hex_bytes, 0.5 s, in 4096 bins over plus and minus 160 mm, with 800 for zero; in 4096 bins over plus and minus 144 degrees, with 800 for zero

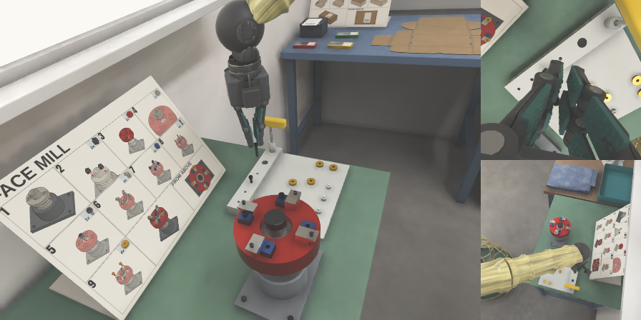R -23 379 581, -1 100 1, 99 1 16, 8. Base. Camera 522, -8 61 79, 99 14 0

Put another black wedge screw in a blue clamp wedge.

24B8CC55F7FA8008DAFFF800800800
